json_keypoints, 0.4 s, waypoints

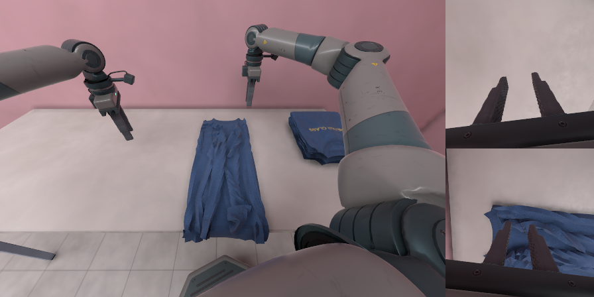R 698 -430 977, -1 0 -100, -91 42 0, 32. L 684 117 972, 0 0 -100, -100 0 0, 45. Base. Head -24 46. Camera 129 -34 1344, 63 -28 -72, -41 -91 0
{"right": {"points": [699.1, -429.7, 1097.4, 721.8, -440.6, 977.2, 675.0, -419.0, 977.5]}, "left": {"points": [684.3, 116.9, 1092.5, 651.5, 117.2, 972.6, 716.4, 117.1, 972.4]}, "base": [0.0, 0.0, 0.000], "head": [-0.421, 0.798]}

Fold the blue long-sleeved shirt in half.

{"right": {"points": [705.4, -402.4, 1097.2, 729.1, -412.8, 977.2, 681.4, -393.1, 977.2]}, "left": {"points": [685.0, 116.3, 1092.0, 652.2, 116.8, 972.1, 717.0, 116.8, 971.8]}, "base": [7.5, -0.8, -0.031]}
